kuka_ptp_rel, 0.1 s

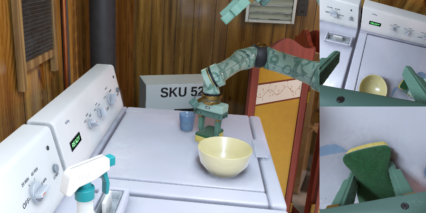R joints 114 36 -104 98 129 -99 30, 524 -174 18, 0 -1 -100, 87 -50 1, 49. L joints 159 24 -92 80 141 -117 95, 508 122 460, 69 0 -72, 0 -100 0, 110. Torso joints 251. Camera 546 1168 571, 11 -94 -32, -99 -12 3

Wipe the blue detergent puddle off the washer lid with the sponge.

R: PTP_REL {A1 0.15, A2 -0.99, A3 -0.06, A4 0.71, A5 -0.06, A6 0.41, A7 1.45}
R: GRIP(47.8)
L: PTP_REL {A1 0.09, A2 -0.05, A3 -0.01, A4 0.02, A5 0.07, A6 -0.04, A7 0.08}
